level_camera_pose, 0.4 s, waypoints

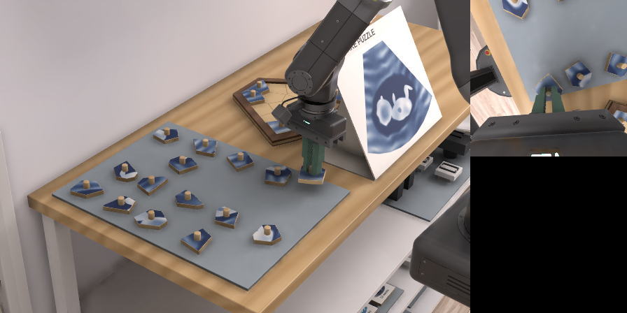R 154 814 1255, 1 100 0, -69 0 72, 10. Base. Camera 874, 0 53 85, 100 -1 0
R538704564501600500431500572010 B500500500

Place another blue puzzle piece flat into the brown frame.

R522700589501600500411501546000
